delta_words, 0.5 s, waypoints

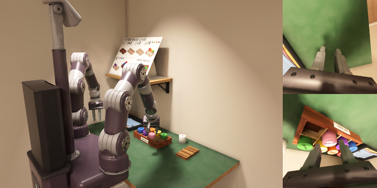R 61 530 1184, 5 85 52, -100 0 9, 49. L -306 511 1354, 4 100 0, -99 4 -16, 27. Base. Camera 613, 0 24 97, 100 0 0

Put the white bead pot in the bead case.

R right 9 up 5 near 2 cw 1 open 3 L right 0 tipaway 0 B500500500
